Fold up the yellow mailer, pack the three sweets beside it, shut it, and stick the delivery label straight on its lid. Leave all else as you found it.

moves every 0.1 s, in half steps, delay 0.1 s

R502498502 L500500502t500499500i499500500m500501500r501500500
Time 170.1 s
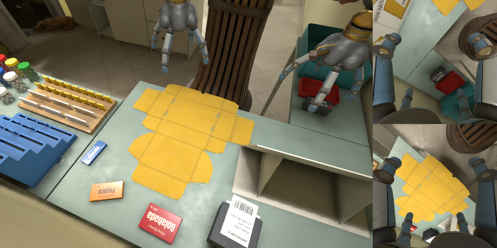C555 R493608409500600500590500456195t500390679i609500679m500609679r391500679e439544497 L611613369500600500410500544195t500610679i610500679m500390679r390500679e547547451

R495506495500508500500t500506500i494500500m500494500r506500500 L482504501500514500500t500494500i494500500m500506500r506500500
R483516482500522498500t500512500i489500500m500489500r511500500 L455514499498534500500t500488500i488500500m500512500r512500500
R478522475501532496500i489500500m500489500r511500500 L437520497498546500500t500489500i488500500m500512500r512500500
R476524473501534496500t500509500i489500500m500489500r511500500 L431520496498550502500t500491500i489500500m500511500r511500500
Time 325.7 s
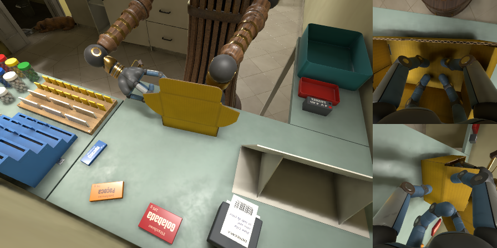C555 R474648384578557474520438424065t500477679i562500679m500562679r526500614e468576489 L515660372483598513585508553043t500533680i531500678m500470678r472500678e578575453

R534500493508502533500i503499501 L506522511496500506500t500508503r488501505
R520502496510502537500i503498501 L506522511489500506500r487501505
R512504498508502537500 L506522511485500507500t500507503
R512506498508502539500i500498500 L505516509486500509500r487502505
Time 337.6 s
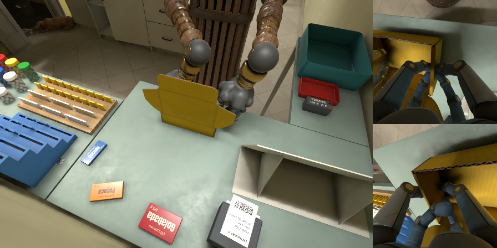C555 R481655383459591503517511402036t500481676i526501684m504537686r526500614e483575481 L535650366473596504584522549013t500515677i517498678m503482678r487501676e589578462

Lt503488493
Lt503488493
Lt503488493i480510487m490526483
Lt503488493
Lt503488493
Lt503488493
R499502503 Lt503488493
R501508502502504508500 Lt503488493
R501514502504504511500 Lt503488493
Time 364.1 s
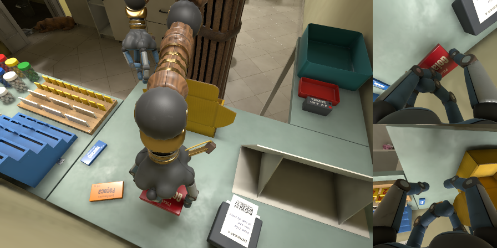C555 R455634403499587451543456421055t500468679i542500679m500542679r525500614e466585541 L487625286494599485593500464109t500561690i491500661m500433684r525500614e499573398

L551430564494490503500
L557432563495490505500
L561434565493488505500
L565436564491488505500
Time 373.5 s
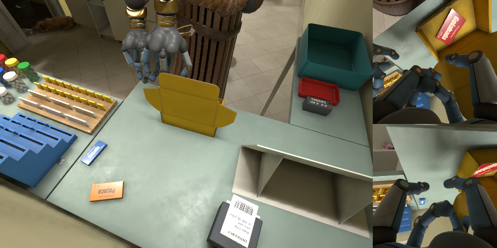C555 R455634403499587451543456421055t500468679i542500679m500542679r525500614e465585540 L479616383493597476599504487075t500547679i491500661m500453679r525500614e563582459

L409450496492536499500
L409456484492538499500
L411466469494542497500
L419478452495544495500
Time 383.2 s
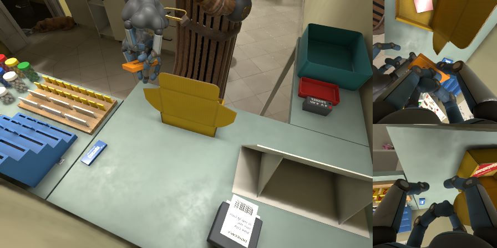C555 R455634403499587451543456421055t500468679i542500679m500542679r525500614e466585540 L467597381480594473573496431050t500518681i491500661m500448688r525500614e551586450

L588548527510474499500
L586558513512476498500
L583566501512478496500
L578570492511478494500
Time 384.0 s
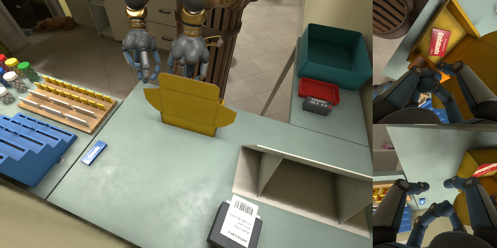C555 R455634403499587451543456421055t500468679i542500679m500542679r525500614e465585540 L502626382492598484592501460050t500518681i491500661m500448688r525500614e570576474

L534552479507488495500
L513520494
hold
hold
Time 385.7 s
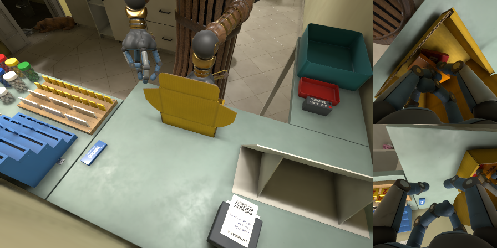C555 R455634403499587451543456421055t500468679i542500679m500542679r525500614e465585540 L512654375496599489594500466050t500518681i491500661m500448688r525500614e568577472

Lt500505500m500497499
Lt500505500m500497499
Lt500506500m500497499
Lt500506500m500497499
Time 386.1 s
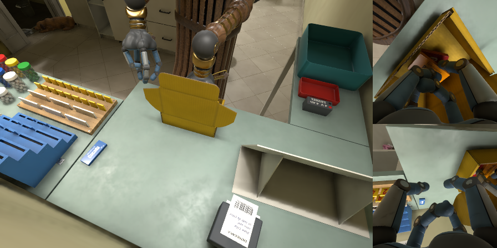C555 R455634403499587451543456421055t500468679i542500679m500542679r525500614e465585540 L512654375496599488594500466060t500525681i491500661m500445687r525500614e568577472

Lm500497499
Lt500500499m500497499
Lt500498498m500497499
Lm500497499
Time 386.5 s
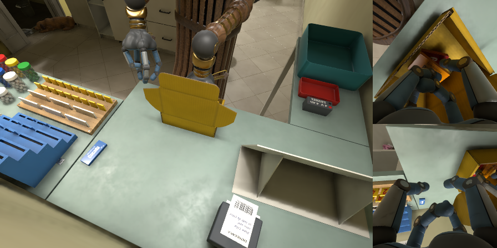C555 R455634403499587451543456421055t500468679i542500679m500542679r525500614e465585540 L512654375496599488594500466067t500529680i491500661m500442686r525500614e568577472

Lm500497499
Lm500497499
Lm500497499
Lm500497499
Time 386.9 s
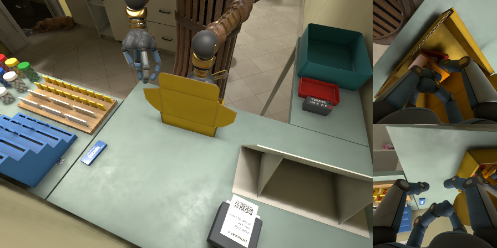C555 R455634403499587451543456421055t500468679i542500679m500542679r525500614e465585540 L512654375496599488594500466069t500527679i491500661m500439685r525500614e568577472

Lm500497499
Lm500497499
L500500500m500497499
Lm500497499
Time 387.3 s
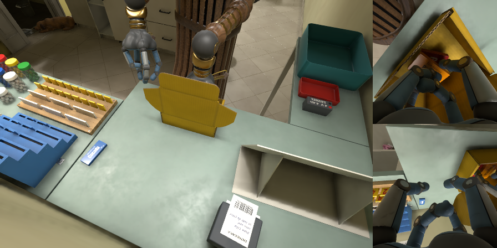C555 R455634403499587451543456421055t500468679i542500679m500542679r525500614e465585540 L512654375496599488594500466072t500527679i491500661m500435684r525500614e568577472

Lm500497499
Lm500497499
L503480506m500497499
L503448510m500499499
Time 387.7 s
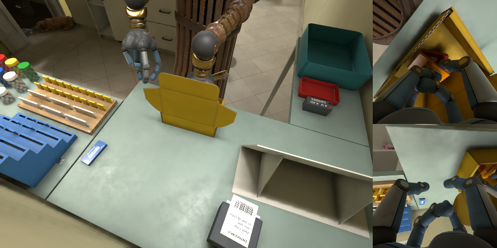C555 R455634403499587451543456421055t500468679i542500679m500542679r525500614e465585540 L512654375496599488594500466075t500527679i491500661m500432683r525500614e568577472

L504426516
L507422521m500501499
L514430532498500502500m500501499e516484532
L520442548494500503500m500502499e529468553
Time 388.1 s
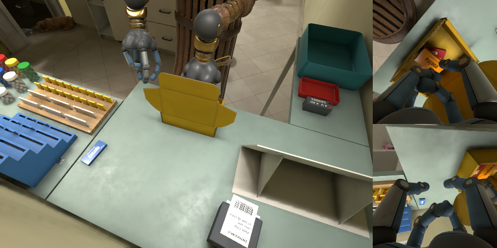C555 R455634403499587451543456421055t500468679i542500679m500542679r525500614e465585540 L513639378496599488594500466075t500527679i491500661m500432681r525500614e570576474

L518460546m500502499
L510482527498500500500m500502499
Lm500502499
Lm500502499
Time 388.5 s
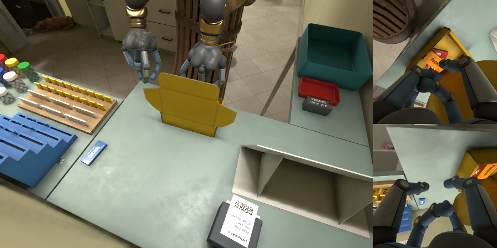C555 R455634403499587451543456421055t500468679i542500679m500542679r525500614e465585540 L516632385495599485594500466073t500527679i491500661m500435680r525500614e575570483

Lm500502499
Lm500502499
L495494505t500507500i521500511m500523500r487500530
L468470514494496503500t500513500i546500517m500523499r446500561
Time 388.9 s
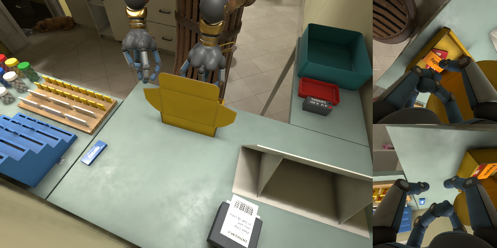C555 R455634403499587451543456421055t500468679i542500679m500542679r525500614e465585540 L516632385495599485594500466070t500527679i491500661m500437679r525500614e575570483

L439446524491492507500t500517500i549500516m500515500r439500558
L423434528489490510500t500518500i544500509m500498499r441500536
L420432523489490510500t500514500i527500503m500492500r459500514
L419430513491490509500t500508500
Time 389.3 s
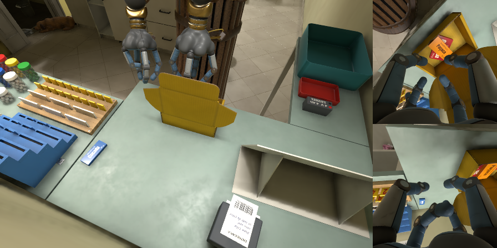C555 R455634403499587451543456421055t500468679i542500679m500542679r525500614e465585540 L503620389491597478596503472074t500547679i542500679m500453679r465500675e574570484

L420432503493490511500r487500503
L418436493495488511500
L417440483495488511500r498500500
L416442473498488512500
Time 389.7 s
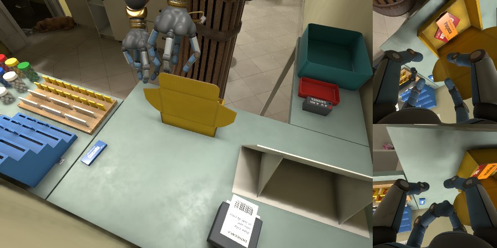C555 R455634403499587451543456421055t500468679i542500679m500542679r525500614e465585540 L485606388486595472598508480084t500552679i552500679m500449679r448500679e567576476

L415448467500488512500
L416460457502488512500
L414472447504488512500
L417486440505486509500
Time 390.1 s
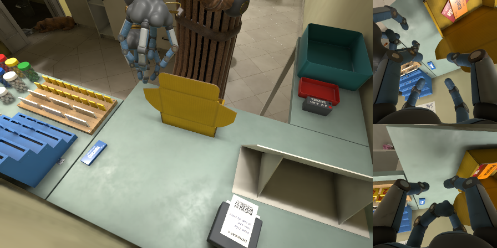C555 R455634403499587451543456421055t500468679i542500679m500542679r525500614e465585540 L466596380481594470598516490084t500552679i552500679m500448679r448500679e550584459

L419500436507486507500
L423516434509486505500
L427530435509488505500
L431542436510488503500
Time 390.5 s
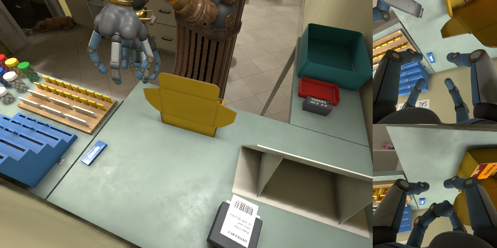C555 R455634403499587451543456421055t500468679i542500679m500542679r525500614e466585540 L448597365481594473598520502084t500552679i552500679m500448679r448500679e533587438

L435550438512488500500
L438556440512488498500
L440562441512488498500
L442566443514488496500
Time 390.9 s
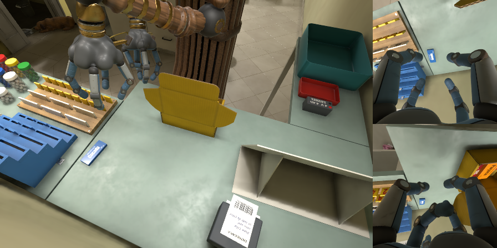C555 R455634403499587451543456421055t500468679i542500679m500542679r525500614e466585540 L433609351484597480597518513084t500552679i552500679m500448679r448500679e522585423

L443570447513488494500
L443572449515488492500
L445572451515490490500
L447566453515490490500e440456425
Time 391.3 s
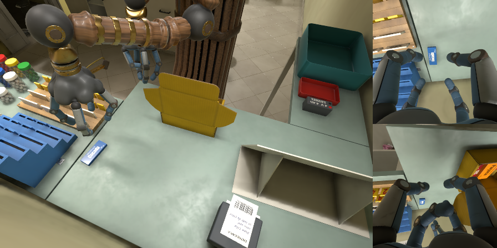C555 R455634403499587451543456421055t500468679i542500679m500542679r525500614e466585540 L421624339492599491597510524084t500552679i552500679m500448679r448500679e510580408

L450560456515488490500
L464542469511492492500
L485520490
hold
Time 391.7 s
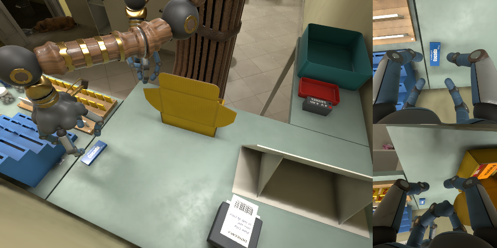C555 R454634403499587451543456421055t500468679i542500679m500542679r525500614e466585541 L412635331501600500595499531084t500552679i552500679m500448679r448500679e496570393

L503498506498500502500
L503498504
L500524502
L500566502500502500500
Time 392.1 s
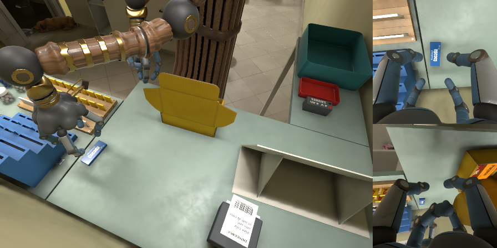C555 R455634403499587451543456421055t500468679i542500679m500542679r525500614e466585541 L412636331500600500595501531084t500552679i552500679m500448679r448500679e496570393

L498594502500504500500
L500598502
L502582502
L502558502
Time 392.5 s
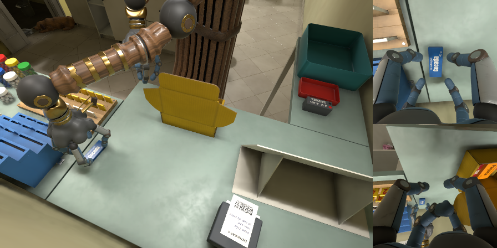C555 R455634403499587451543456421055t500468679i542500679m500542679r525500614e466585541 L412656331500600500596499529084t500552679i552500679m500448679r448500679e495569393

L500532502
L501512504
Lm500499500
hold
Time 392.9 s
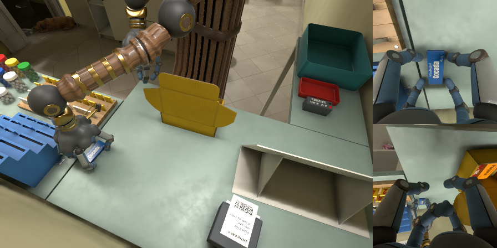C555 R455634403499587451543456421055t500468679i542500679m500542679r525500614e466585541 L412661331500600500596500529084t500552679i552500679m500449679r448501679e493568392

Lr500499500
Lt500495500i495500500m500505500r505499500
hold
Lt500495500
Lt500495500i495500500m500505500r505500500
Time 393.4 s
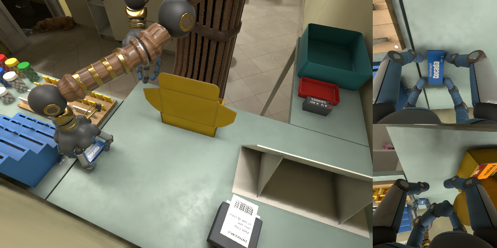C555 R455634403499587451543456421055t500468679i542500679m500542679r525500614e466585541 L412661331500600500596500529076t500548679i549500679m500452679r451500679e494568392

Lt500495500i496500500m500505500r505500500
Lt500495500i496500500m500505500r505500500
Lt500495500i496500500m500505500r505500500
Lt500495500i496500500m500505500r505500500
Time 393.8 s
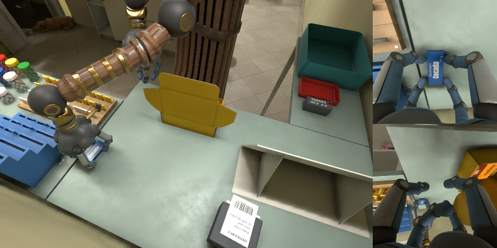C555 R455634403499587451543456421055t500468679i542500679m500542679r525500614e466585541 L412661331500600500596500529067t500543679i544500679m500457679r455500679e494568392

Lt500495500i496500500m500505500r505500500
Lt500495500i496500500m500505500r505500500
Lt500499500i499500500m500502500r502500500
Lt500495498i493500497m500508497r508500497
Lt500491496i486501494m500515494r514500494
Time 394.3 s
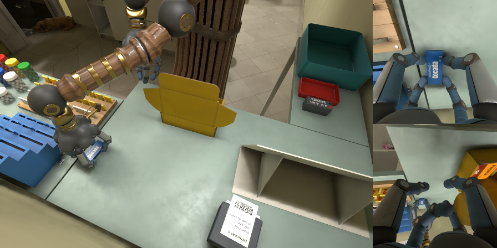C555 R455634403499587451543456421055t500468679i542500679m500542679r525500614e466585541 L411661331500600500596500529060t500539679i542500679m500460679r459500679e493568392

Lt500488495i482501493m500518492r518499493
Li485502494r515498494
Lm497514494
L500494502i487504495m496513495r513496495
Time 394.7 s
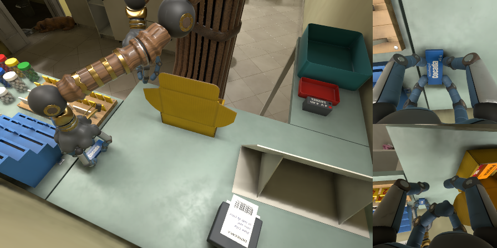C555 R455634403499587451543456421055t500468679i542500679m500542679r525500614e466585541 L412662331500600500596500529054t500537678i537498677m502464677r463502677e493568392

L500482502i487505496
L500460502
L502432502
L502410502i487506495m494513495r513495495
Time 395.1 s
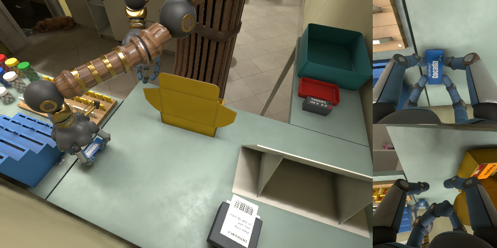C555 R455634403499587451543456421055t500468679i542500679m500542679r525500614e466585541 L412656331500600500596500529054t500537678i537498678m502464677r463502677e495569393

L500400502
L500420502
L500460502i487508495r513494495
hold
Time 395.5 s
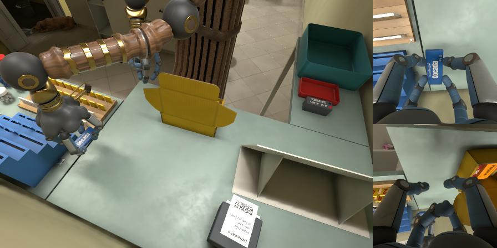C555 R455634403499587451543456421055t500468679i542500679m500542679r525500614e466585541 L412638331499600499596501529054t500537678i537498678m502464677r463502677e497570394

hold
Li487508495m493513495r513493495
L514486514498500502500
L537466535493498507500i487509495m492513495
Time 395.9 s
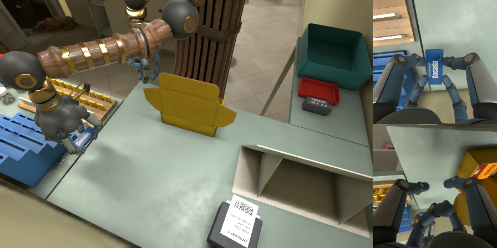C555 R455634403499587451543456421055t500468679i542500679m500542679r525500614e466585541 L412638332500600500596501529054t500537678i537498678m502464678r463502677e496570393

L555452553489498511500
L561446563487498512500
L561442565489498511500t500489495i487510494m491513494r513492495
L559440565491498509500
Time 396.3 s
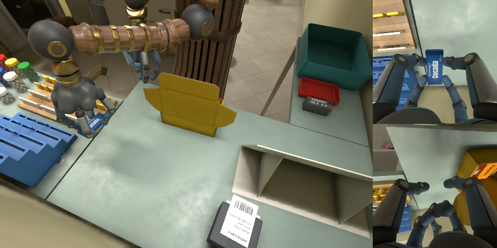C555 R455634403499587451543456421055t500468679i542500679m500542679r525500614e466585541 L423628342491599492595511530054t500537678i537498678m502464678r463502678e509579407

L559440565491496507500
L559442565491496507500
L561442565491498507500
L561442565493498507500
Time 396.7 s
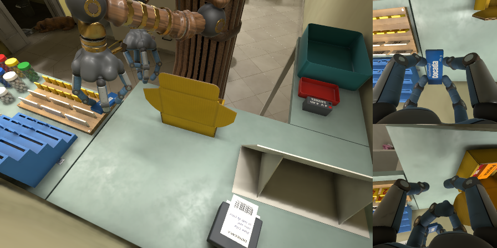C555 R455634403499587451543456421055t500468679i542500679m500542679r525500614e466585540 L435615356484597484593520531054t500537678i537499677m502464677r463501678e522585423

L563444566493496505500
L565448566493496505500i487511495m490513495r513491495
L569452564494498503500
L573456563496498501500
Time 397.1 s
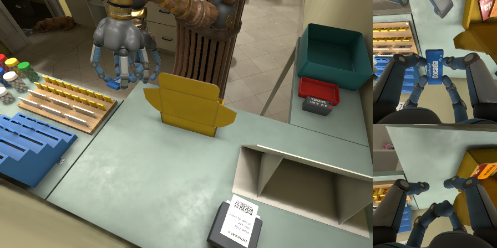C555 R455634403499587451543456421055t500468679i542500679m500542679r525500614e466585540 L449603369479595478591527532054t500537678i537499677m502464678r463501678e534587438

L579466560496496501500
L586480555498494498500m489514494r513491494
L591496546499496496500
L593518534503496494500e555478581
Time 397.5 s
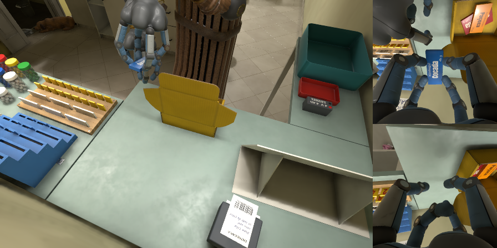C555 R455634403499587451543456421055t500468679i542500679m500542679r525500614e466585540 L467597381479595475590528534054t500537678i537499677m501464678r463501678e546585454

L590538522505496491500
L584554509507494489500
L576564498509496489500
L571572491509496491500r513490495e528486527
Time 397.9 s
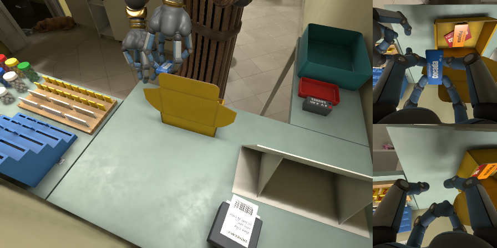C555 R455634403499587451543456421055t500468679i542500679m500542679r525500614e465585540 L486606385486597479590521537054t500537678i537499677m501464678r463501677e557580470

L567576485511496490500e522490513
L562578484511496489500e509496505
L560578482511496490500e509500495
L558580480513498490500e506504487
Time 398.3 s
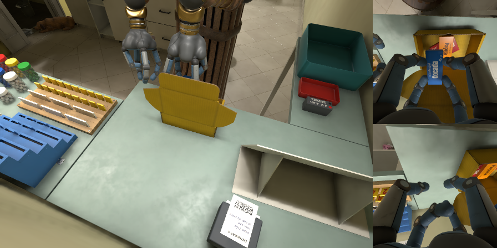C555 R455634403499587451543456421055t500468679i542500679m500542679r525500614e465585540 L500623381493599487590512541054t500537678i537499677m501464678r463501678e561578475

L550570481511498492500
L527538490505498495500
L508508499
hold
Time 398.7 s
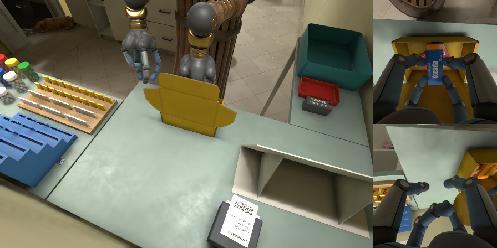C555 R455634403499587451543456421055t500468679i542500679m500542679r525500614e465585540 L509635378497600494590505543054t500537678i537499677m501464678r463501678e562579472

hold
L498498502
L498500502
L497530494504500499500
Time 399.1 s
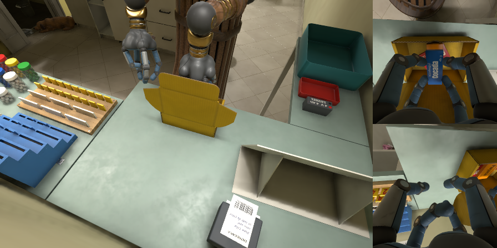C555 R455634403499587451543456421055t500468679i542500679m500542679r525500614e465585540 L509635378498600493590505543054t500537678i537499677m501464678r463501678e562579472

L494570487508500497500
L494574487506500497500
L497550494
L500530502500500500500
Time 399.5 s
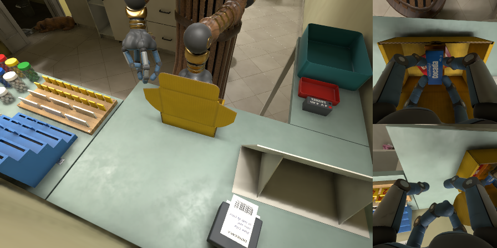C555 R455634403499587451543456421055t500468679i542500679m500542679r525500614e466585540 L508648376499600497590502543054t500537678i537499677m501464678r463501678e559580469

L503522504
L503514504
hold
hold
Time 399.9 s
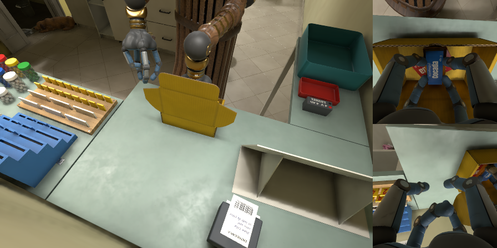C555 R455634403499587451543456421055t500468679i542500679m500542679r525500614e466585540 L508653376499600497590502543054t500537678i537499677m501464678r463501678e559580468

Lt501490496i488505495m495513495r512496495
Lt500496498i495504498m496506498r505496498
Lt500501500i500501500m500499500r500499500
Li501501500r499499500
Lt500502500i502501500m499498500r498499500
Lt500502500i502501500m499498500r497499500
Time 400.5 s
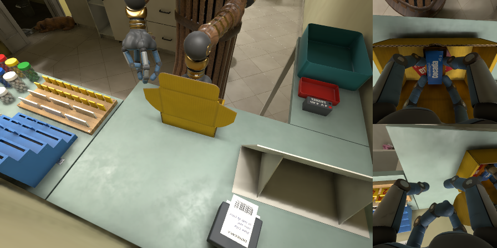C555 R455634403499587451543456421055t500468679i542500679m500542679r525500614e465585540 L508653376499600497590502543057t500539678i539497678m503462678r462502678e560580468

Lt500504500i504501500m499496500r496499500
Lt500507500i507502500m498492500r493499500
Li506502501r494499501
Lm499495501r496499501
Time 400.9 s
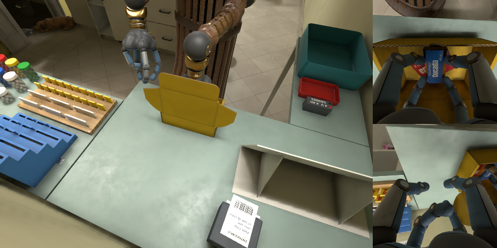C555 R455634403499587451543456421055t500468679i542500679m500542679r525500614e465585540 L508653376499600497590502543068t500545678i544499678m501457678r456501678e560580468

Lt500501501
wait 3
Rt500497500i493500500m500493500r496500512 L501466508t500498500i499500500m500502500r501500500
Rt500496500i494500500m500494500r450500560 L504434514t500494500i494500500m500505500r507500500
Rm500495500r438500564 L504422516i490500500m500505500r510500500
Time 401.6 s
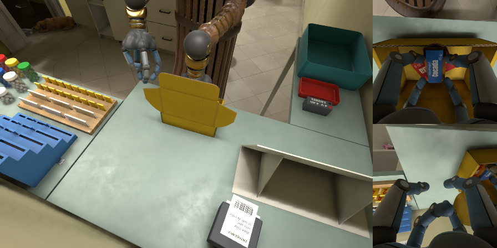C555 R455634403499587451543456421054t500468679i541500679m500541679r525500615e465585540 L508650376499600497590502543073t500546679i546500679m500454679r454500679e560580469

Rr444500548 L504428514t500494500i495500500m500506500r505500500
L503454510t500494500i495500500m500506500r505500500
Lt500498500i499500500m500502500r501500500
L500498502t500495498i492500498m500507498r508500498
